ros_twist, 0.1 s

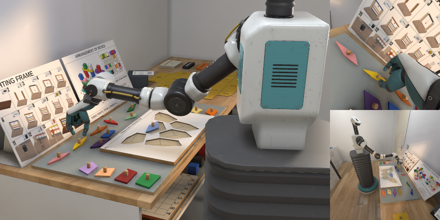R 612 -448 924, 0 0 -100, 98 -19 0, 17, tips 15 25 124, 15 69 125, 7 44 74, -10 40 66, -21 39 60. Base. Camera 175 1031 1567, 7 -94 -34, -100 -8 0

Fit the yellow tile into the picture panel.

twist: {linear: {x: -0.002, y: 0.001, z: -0.051}, angular: {x: 0.00, y: 0.00, z: 0.00}}
gripper: {position: 0.015}
thumb: {thumb_x: 0.001, thumb_y: 0.019, thumb_z: 0.000}
index: {index_x: 0.000, index_y: -0.018, index_z: 0.000}
middle: {middle_x: 0.000, middle_y: 0.000, middle_z: 0.000}
ring: {ring_x: 0.000, ring_y: 0.000, ring_z: 0.000}
little: {little_x: 0.000, little_y: 0.000, little_z: 0.000}
cmd_vel: {linear: {x: 0.000, y: 0.000}, angular: {z: 0.00}}
